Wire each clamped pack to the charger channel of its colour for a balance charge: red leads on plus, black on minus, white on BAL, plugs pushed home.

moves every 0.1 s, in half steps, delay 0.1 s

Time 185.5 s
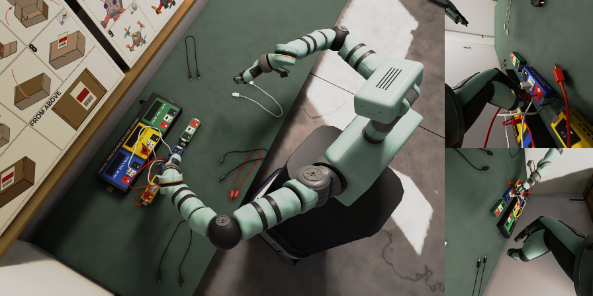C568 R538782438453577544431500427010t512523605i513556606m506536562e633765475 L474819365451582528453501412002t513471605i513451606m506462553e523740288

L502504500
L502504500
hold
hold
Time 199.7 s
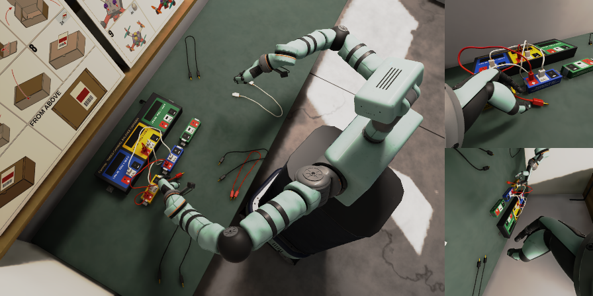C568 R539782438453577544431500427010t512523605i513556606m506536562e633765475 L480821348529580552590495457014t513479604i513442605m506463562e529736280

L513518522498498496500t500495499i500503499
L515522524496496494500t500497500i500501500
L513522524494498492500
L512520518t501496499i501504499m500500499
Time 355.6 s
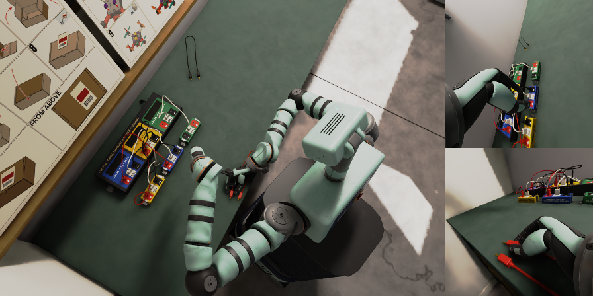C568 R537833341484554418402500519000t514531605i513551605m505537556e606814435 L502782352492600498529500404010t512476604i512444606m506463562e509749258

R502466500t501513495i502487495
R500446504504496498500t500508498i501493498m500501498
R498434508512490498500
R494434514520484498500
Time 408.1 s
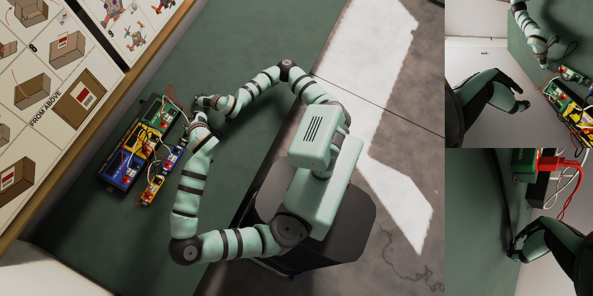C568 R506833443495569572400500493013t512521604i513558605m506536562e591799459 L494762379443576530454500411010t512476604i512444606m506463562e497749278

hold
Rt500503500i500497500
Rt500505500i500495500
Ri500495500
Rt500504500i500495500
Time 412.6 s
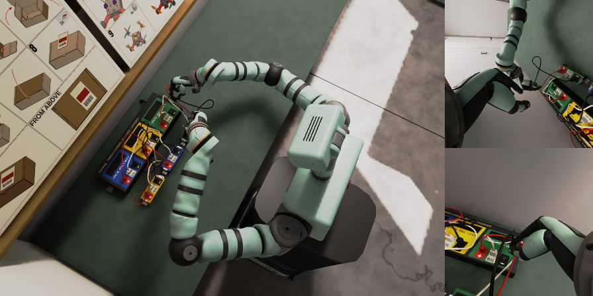C568 R477802423465582455421500562002t513528604i513548606m506538553e576796450 L494762379443577530454500411010t512476604i512444606m506463562e497749278

R492526492480514518500
R494530494486510516500
R498534494492506508500
R500534496
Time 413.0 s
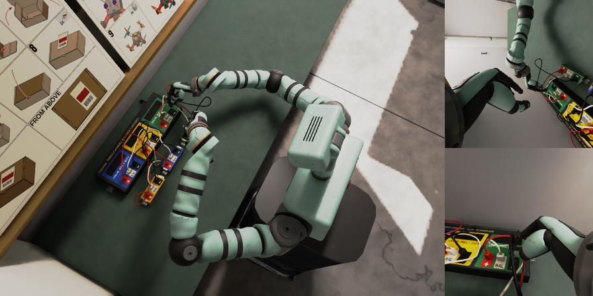C568 R475809421453572449426500568002t513528604i513548606m506538553e579805448 L494762379443577530454500411010t512476604i512444606m506463562e497749278

R500520498t500508498i501491497
R502506498
hold
hold
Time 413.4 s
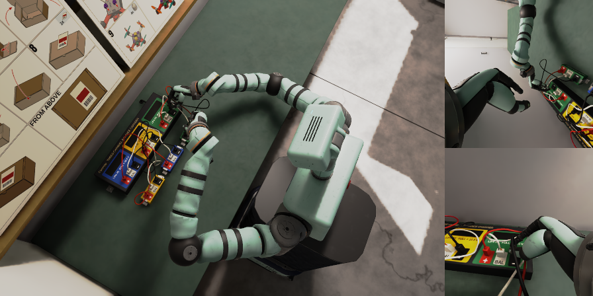C568 R475812421453572449427500568002t512528604i513548606m506538553e580807448 L494762379443577530454500411010t512476604i512444606m506463562e497749278

R502496500
hold
hold
hold
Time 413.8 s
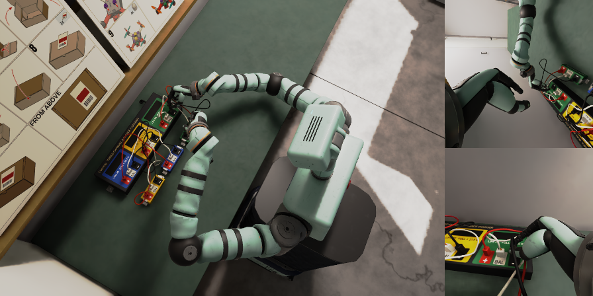C568 R475812421453572449427500568002t512528604i513548606m506538553e580807448 L494762379443577530454500411010t512476604i512444606m506463562e497749278

hold
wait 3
R502504502496500496500
R500510504492500490500
R500510502
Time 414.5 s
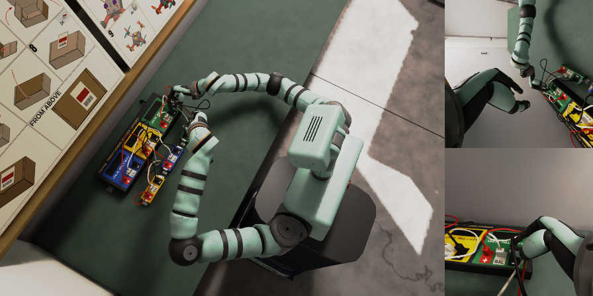C568 R475813421455572448427504568002t512528604i513548606m506538553e579807447 L494762379443576530454500411010t512476604i512444606m506463562e497749278

R502508498
R504508498
R502506500
R502504500
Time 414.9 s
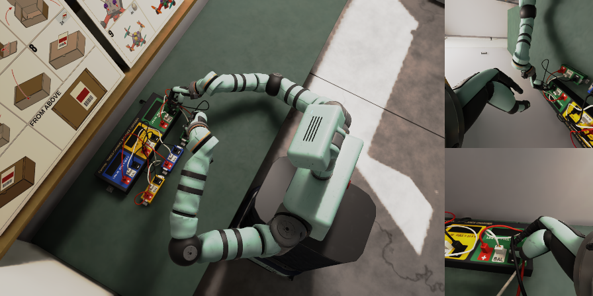C568 R475815422457573447427506568002t512528604i513548606m506538553e580808447 L494762379443577530454500411010t512476604i512444606m506463562e497749278

R502504498
hold
hold
Rt502510497i502489496
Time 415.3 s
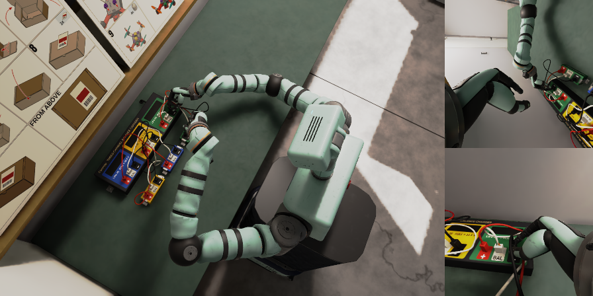C568 R475816421456573447427506568002t512528604i513548606m506538553e580808447 L494762379443576530454500411010t512476604i512444606m506463562e497749278

R502498500t501512496i502488495
Rt502514495i503486494
R502498500496500500500t502515495i503485494
R504498498492500500500t501510497i501490496m500500499
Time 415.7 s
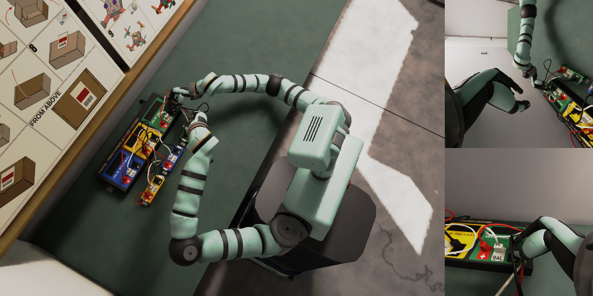C568 R475816422457573447427506568002t512528604i514547605m506538553e580808447 L494762379443577530454500411010t512476604i512444606m506463562e497749278

R504504498496498502500t501507498i499493497
R504508498500496504500m500500501
R502510498502494504500t501508498i501491497m500500501
R502510496504494504500t502510497i502489496
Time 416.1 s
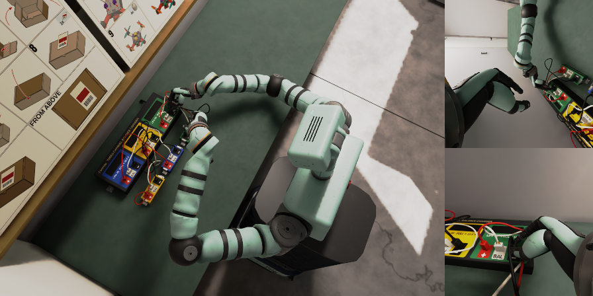C568 R475817421456570444426507566002t512528604i513547605m506538553e581809447 L494762379443576530454500411010t512476604i512444606m506463562e497749278

R502512496504496504500t501512497i502488496
R502516496504494504500t501513496i502487495m500500499
R502518496504494502500t501514495i502485494
R502520496504496502500t501514495
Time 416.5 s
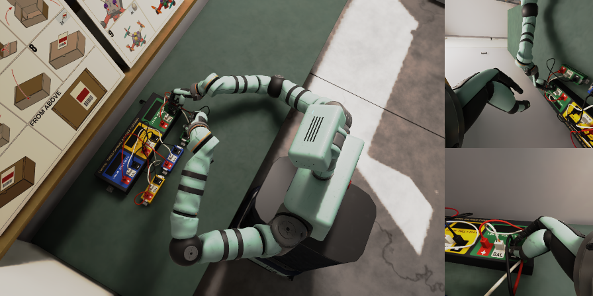C568 R476818421456570444422502563001t514528604i513548605m506538553e582811447 L494762379443576530453500411010t512476604i512444606m506463562e497749278

R502520494t500514495
R500518494502498498500
hold
hold
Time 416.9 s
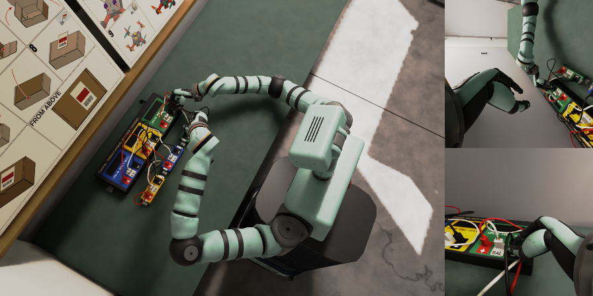C568 R475820421456570444421500562001t516530604i513548605m506538552e583811447 L494762379443576530453500411010t512476604i512444606m506463562e497749278

hold
R502502496i503484494
R502498498500500500500t498508497i502489496m500500502
R502498498t498500500i501499499m500499503
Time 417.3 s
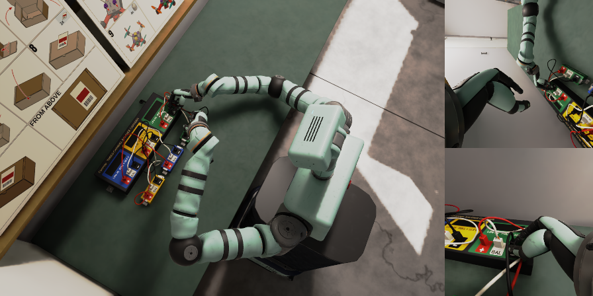C568 R475820421456571444421500562001t515529604i513549606m506538552e583811447 L494762379443576530454500411010t512476604i512444606m506463562e497749278

R504496498t497496501i499505500m500499506
R508490502t498496501i499505500
R510482508t498496501i499505500
R514472514t499498500i499502500m500500502
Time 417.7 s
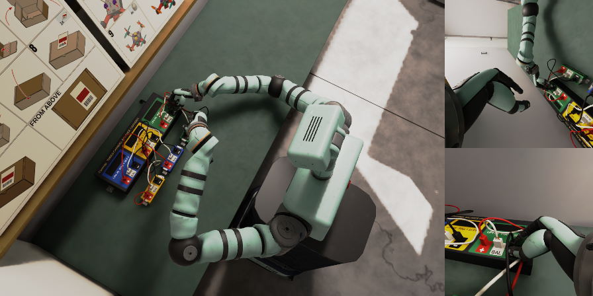C568 R476819422456570444421500562005t513526604i513552605m506536558e583811448 L494762379443577530454500411010t512476604i512444606m506463562e497749278

R518464518
R520456520i500499500m499500502
R518454520
R512468510m500500502
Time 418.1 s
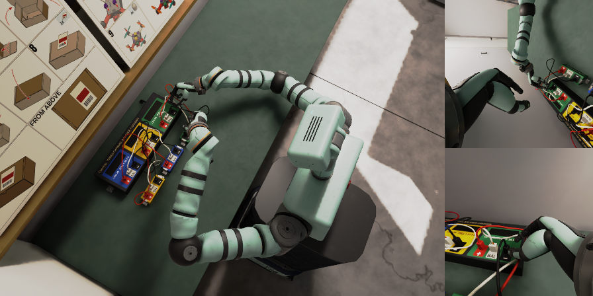C568 R480811426456570444421500562008t512525604i513554605m505536560e586806452 L494762379443576530454500411010t512476604i512444606m506463562e497749278

Rm500500502
hold
hold
R512488482508494498500
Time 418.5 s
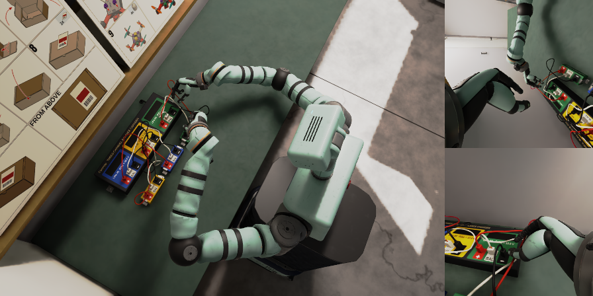C568 R480808427456570444421500562007t512525604i513554605m505536562e586806453 L494762379443577530454500411010t512476604i512444606m506463562e497749278

R525478465516488494500
R533470449522482493500
R537466439526480493500
R540466435528478491500
